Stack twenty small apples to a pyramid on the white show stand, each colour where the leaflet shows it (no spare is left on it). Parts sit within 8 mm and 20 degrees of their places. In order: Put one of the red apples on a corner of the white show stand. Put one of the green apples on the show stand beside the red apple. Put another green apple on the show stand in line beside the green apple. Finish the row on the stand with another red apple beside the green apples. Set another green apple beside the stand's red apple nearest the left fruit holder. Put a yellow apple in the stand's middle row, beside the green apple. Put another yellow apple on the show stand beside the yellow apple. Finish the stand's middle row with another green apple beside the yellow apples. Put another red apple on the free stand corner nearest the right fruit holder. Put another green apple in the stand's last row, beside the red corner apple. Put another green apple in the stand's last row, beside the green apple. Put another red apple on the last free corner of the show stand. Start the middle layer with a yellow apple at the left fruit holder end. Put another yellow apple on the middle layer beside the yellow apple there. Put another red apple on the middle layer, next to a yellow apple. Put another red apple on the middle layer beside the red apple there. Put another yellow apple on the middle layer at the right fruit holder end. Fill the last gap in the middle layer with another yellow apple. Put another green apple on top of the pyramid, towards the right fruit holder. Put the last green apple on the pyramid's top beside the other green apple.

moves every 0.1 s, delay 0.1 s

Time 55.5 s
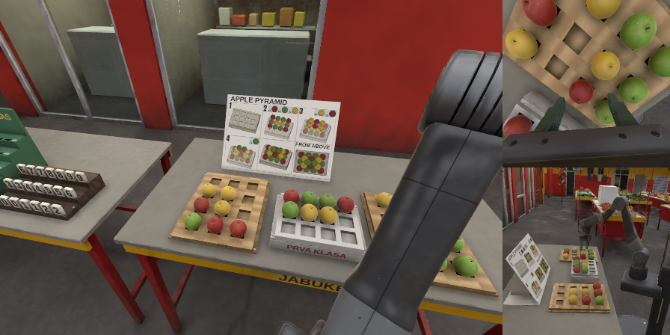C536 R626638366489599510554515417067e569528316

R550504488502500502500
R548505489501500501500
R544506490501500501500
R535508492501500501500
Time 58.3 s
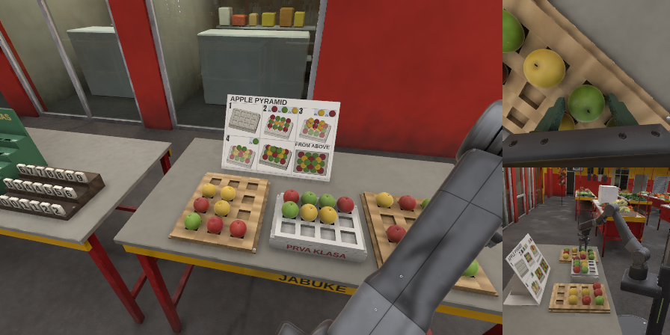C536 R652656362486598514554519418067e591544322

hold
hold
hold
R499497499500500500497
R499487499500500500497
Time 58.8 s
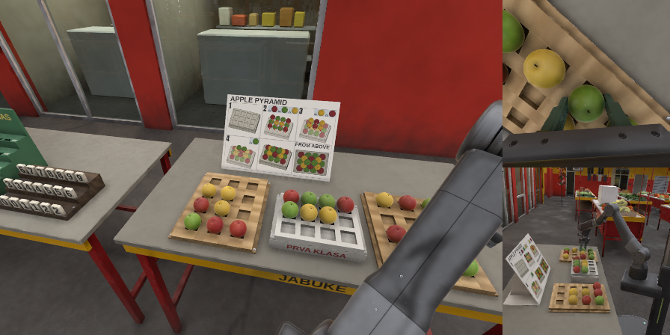C536 R652655362486598514554519418055e591543322

R496475499500500500497
R485466500499500499497
R473463503
R462468506498500498500
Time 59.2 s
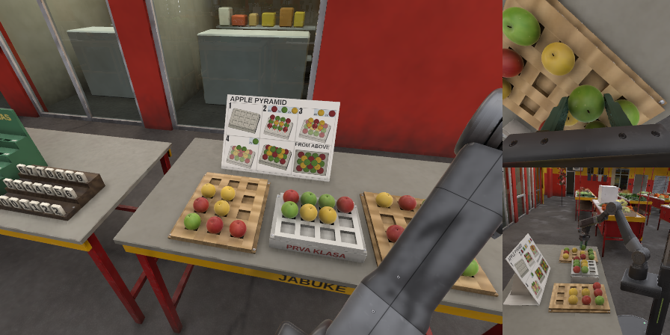C536 R646642363487598513554518418055e583536318

R455475508498500498500
R451481509498500498500
R450484509497500498500
R450487510497500497500
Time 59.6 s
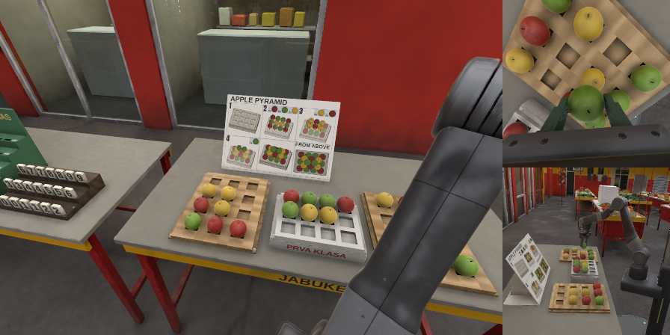C536 R625633367491599510554513417055e566526315

R450489509497499497500
R449491509497500498500
R449492510497500498500
R449495510497500498500
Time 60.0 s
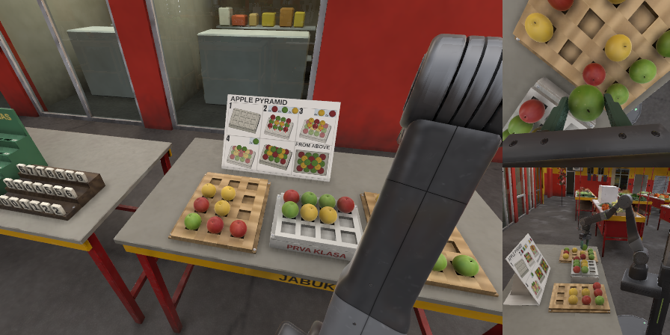C536 R603630372496600505555506417055e552521311

R449497509497500498500
R451500509498500498500
R455503509499500498500
R465508506499500499500
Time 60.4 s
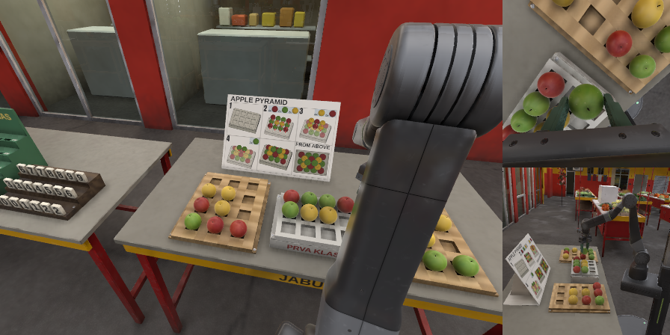C536 R582630376500600501555501417055e543519310

R477511503
R489508502
R497502500500500500500
hold
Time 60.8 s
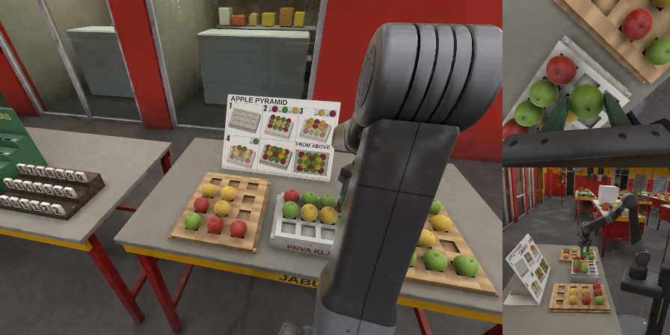C536 R575633377500600500555500416055e541519311

hold
hold
hold
R501499499
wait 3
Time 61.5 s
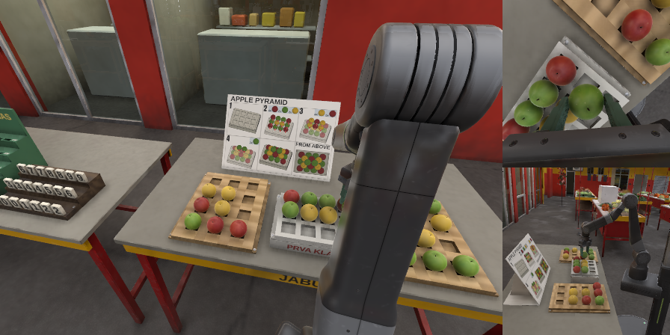C536 R575633377500600500555500417055e541519311

R500511499
R501522500
R501524500
R500520499
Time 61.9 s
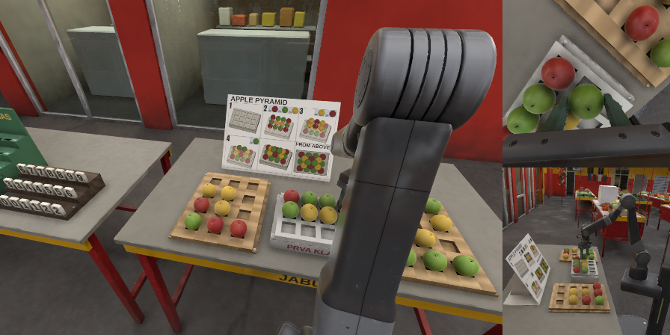C536 R576641377500600500555500417055e542521316

R500513499
R500507499500500500512
hold
R500501499
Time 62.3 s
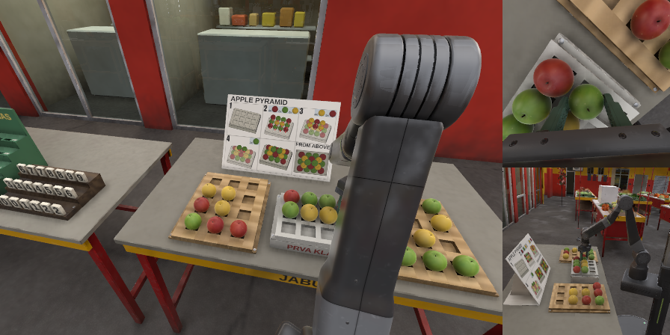C536 R576645378500600500555500417055e543522319

hold
hold
hold
R500498499
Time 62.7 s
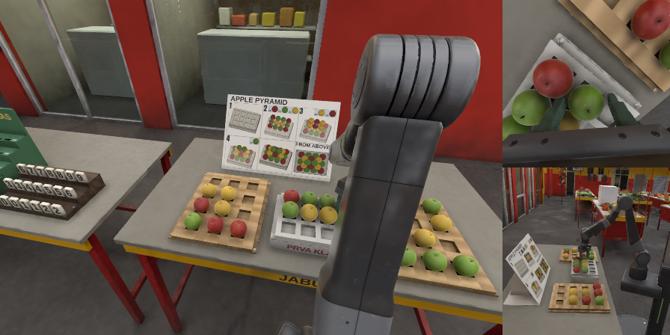C536 R576645378500600500555500417067e543522319

R501489499
R503480498
R513475496501500499500
R525477493501500498500
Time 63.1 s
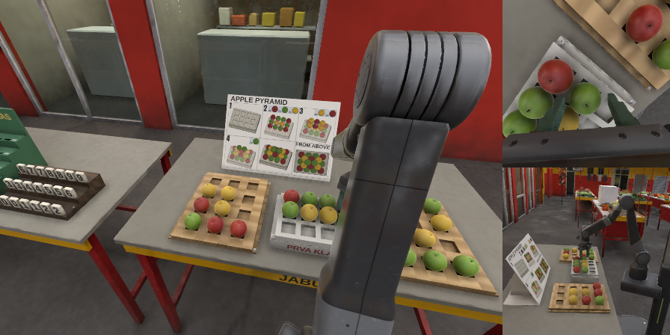C536 R578638377500600500555500417067e543520314

R535486491500500496500
R540496490501500495500
R542504490501500494500
R542508490501500493500
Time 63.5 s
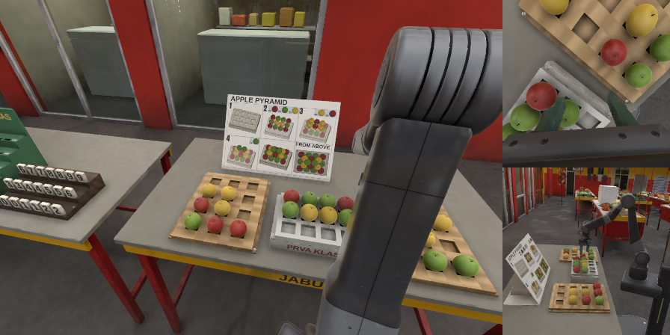C536 R595635373507600502555497417067e548520313

R538512491501500494500
R534514492501500495500
R527515494501500496500
R517513496501500497500
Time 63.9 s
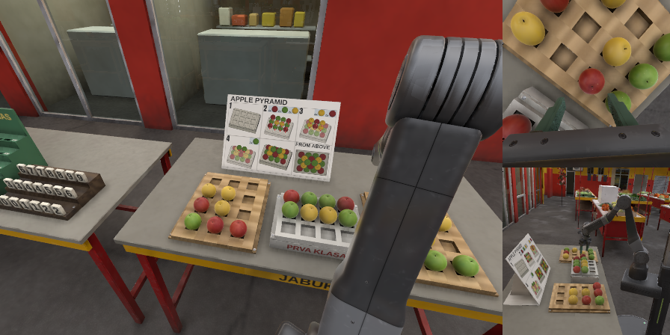C536 R610641370514599503555495417067e554523316

R508507497
hold
R499500499
hold
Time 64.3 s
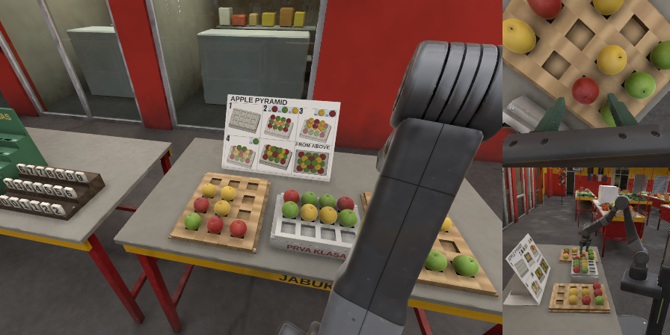C536 R613643369516599504555494417067e556524317

hold
hold
R502512500
R504524501501500499500
R504527501
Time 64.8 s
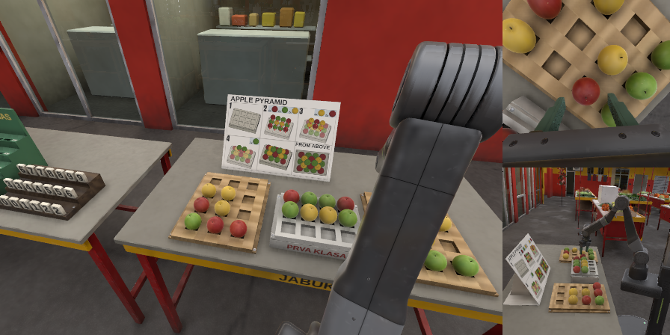C536 R613647370516599504555494416067e558526321

R503522500
R502515499
R500508500501500500500
R499503500
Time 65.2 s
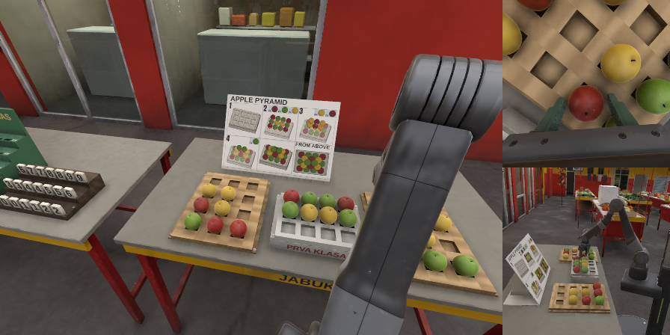C536 R615656370516599504555495416067e561529325

R500501499
R500500499
R500499499500500500485
hold
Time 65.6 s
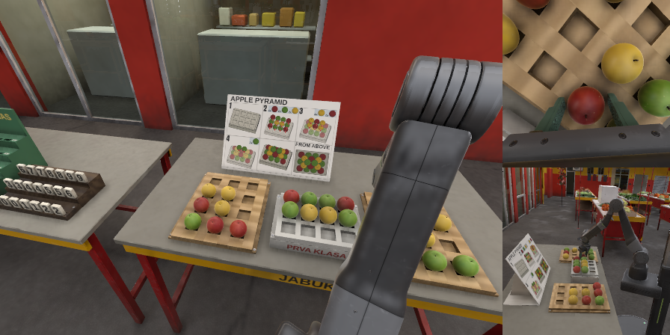C536 R615657370516599505555495416067e561529325

hold
hold
R499498499
R496489499
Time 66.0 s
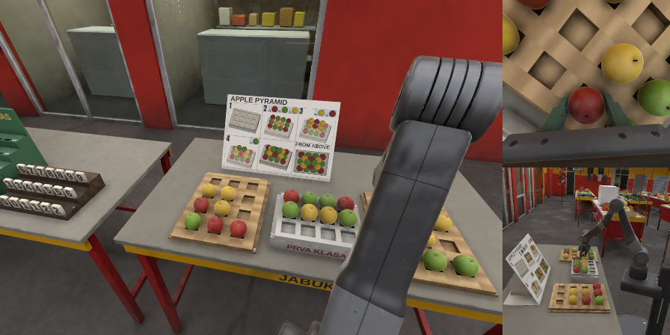C536 R615657370516599505555495416055e561529325

R491478498500500500497
R481471496500500501497
R471470494499500502497
R463472493499500504497
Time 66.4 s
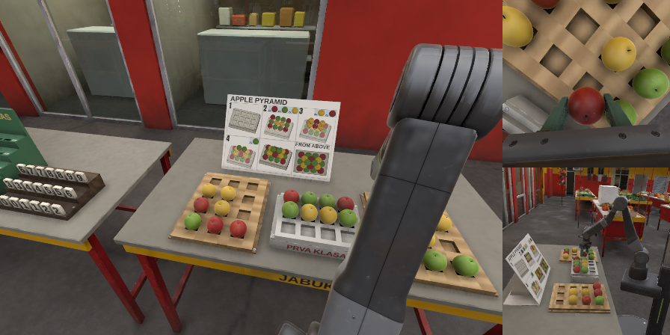C536 R607645369515599504555495416055e553523317

R459476492499500505497
R457479492498500506497
R455481492498500507497
R456484492498500506497
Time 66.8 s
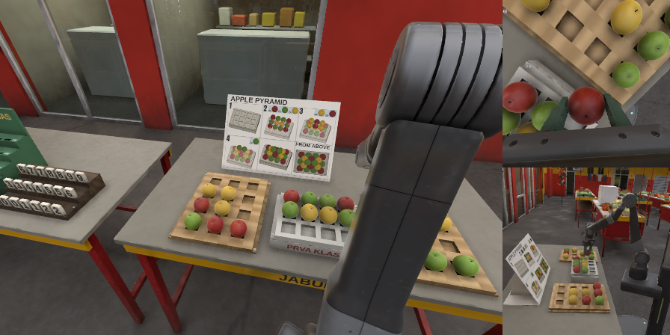C536 R588636366507600502555498417055e544518306

R459488492498500505497
R467496493499500504497
R476502495499500503497
R487503497499500502497
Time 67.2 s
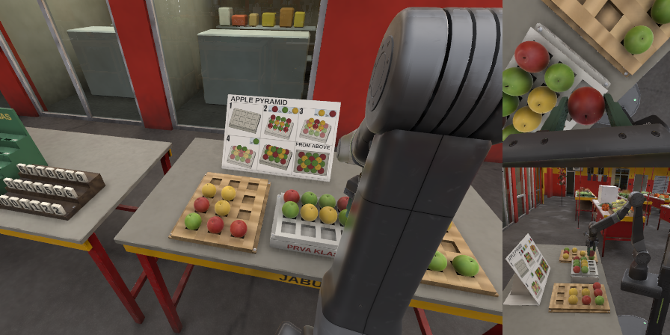C536 R573633363501600500555499416055e538516300

R496500499500500501497
R500499500
hold
R500500499500500500497
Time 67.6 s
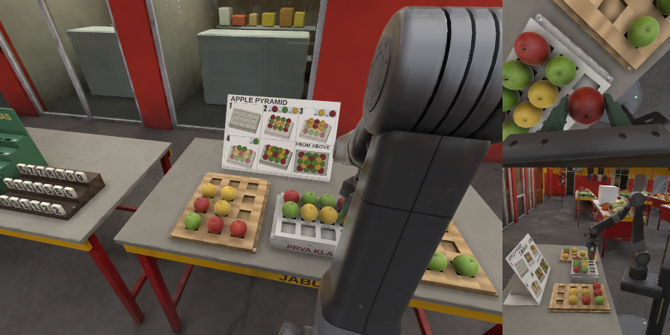C536 R572634363500600500555500416055e538516300

R500500499500500500497
R500500499500500500497
R500500500500500500497
R500500500500500500497
R500500499500500500497
R500499499500500500497
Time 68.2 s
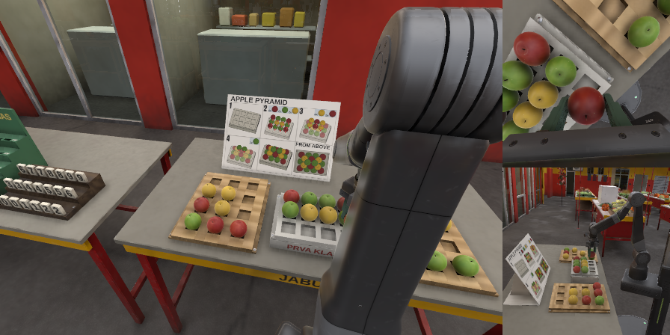C536 R572634363500600500555500416055e538516301

hold
R500506500500500500497
R500518500500500500497
R500525500
R500524499
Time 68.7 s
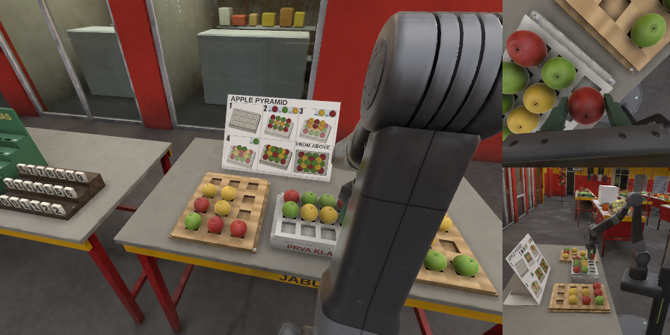C536 R573641363500600499555499416055e540517306

R500518499
R500511499
R500505500501500500512
hold
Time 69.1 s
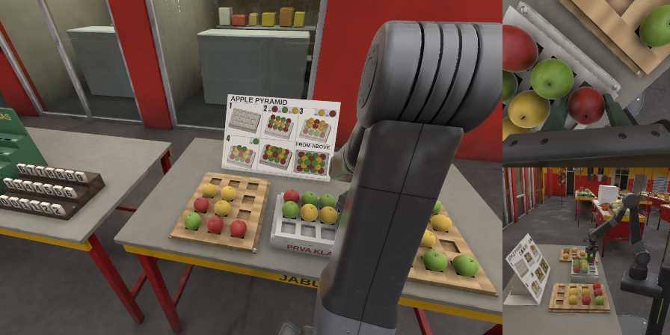C536 R573647363500600500555500416055e541519310

R500500499
hold
hold
hold
R500493499
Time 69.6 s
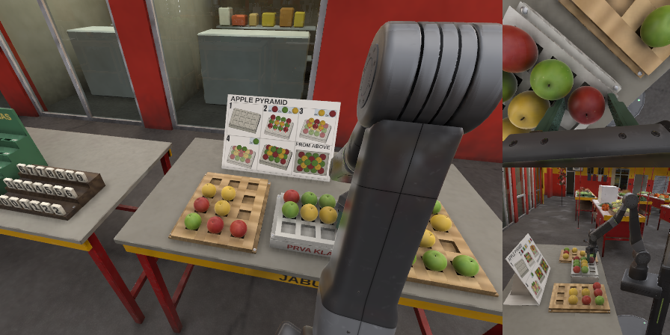C536 R573647363500600500555500416067e541519310

R500481499
R506470498
R515465494500500498500
R528472491500500496500
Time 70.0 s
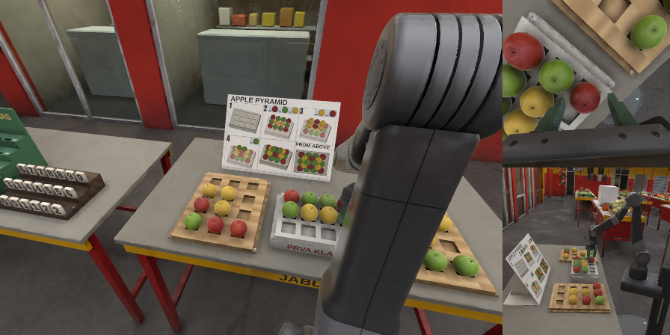C536 R576635362501600501555500416067e539516301

R541489487499500494500
R549503486499500493500
R551509485500500492500
R550510484500500491500
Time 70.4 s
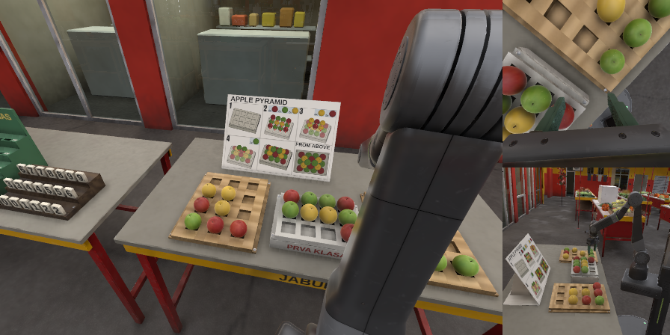C536 R596634356511599500555494416067e544516301

R550511484500500491500
R549512485500500492500
R547512486499500493500
R540512488500500494500
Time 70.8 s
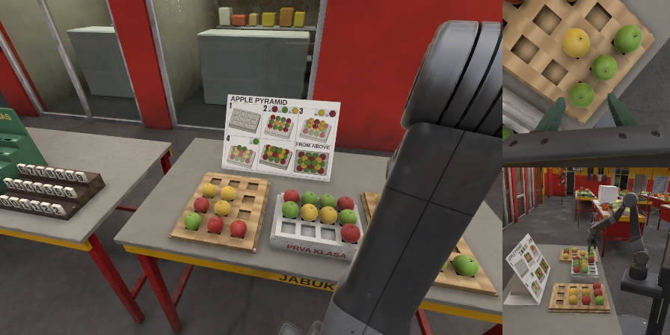C536 R618639350522598499554487416067e553519306

R530513491500500495500
R518511495
R507505498
hold
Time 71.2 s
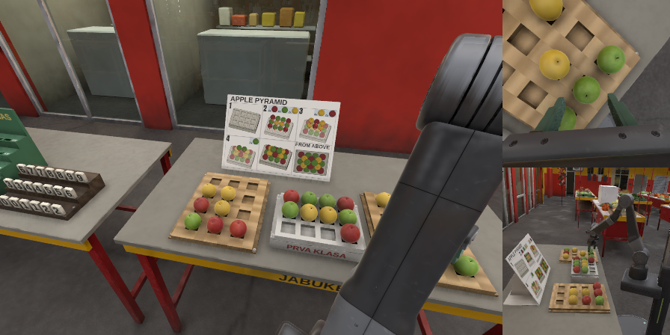C536 R627643347526597499553485416067e559522309

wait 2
R499500500
hold
R498499500
hold
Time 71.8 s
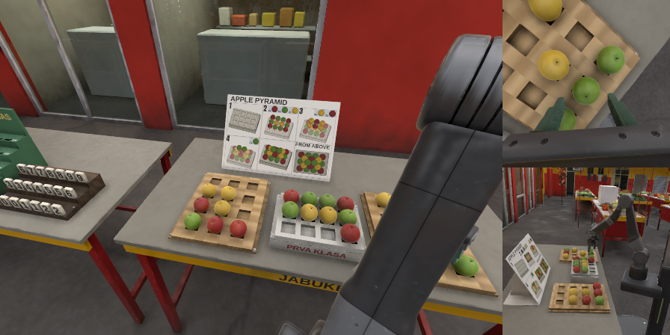C536 R626643347526597499553485416067e559522309

R499499500
hold
hold
R503512499
R507523498501500500500
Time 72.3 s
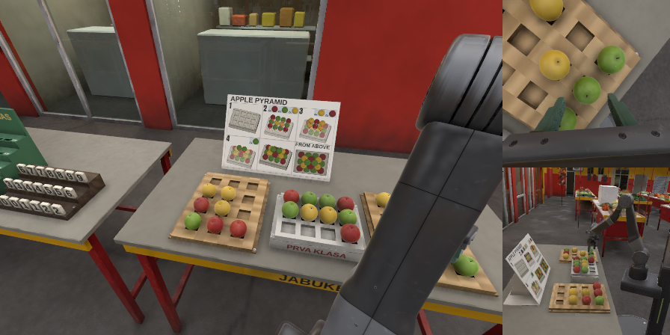C536 R626644348526597499553485416067e560522310

R508525498502499500500
R506521499
R503514499
R502508500
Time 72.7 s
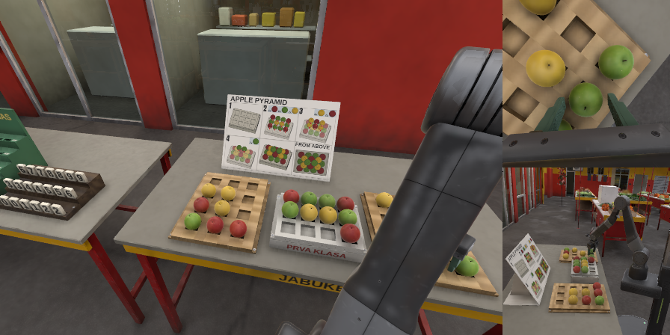C536 R629654347526597501554487417067e566526315

R501503500
hold
R499499499
R499499499500500500485
hold
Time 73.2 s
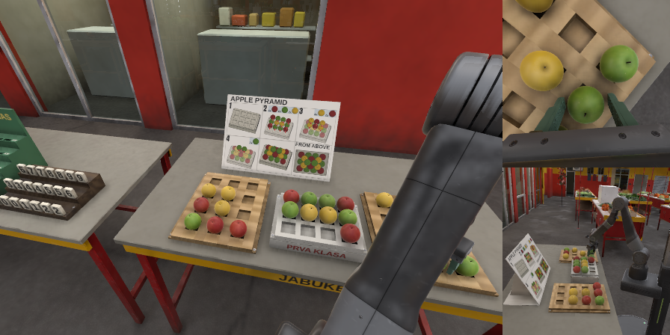C536 R630656347526597501554487417067e567527316

hold
hold
hold
hold
R498493499
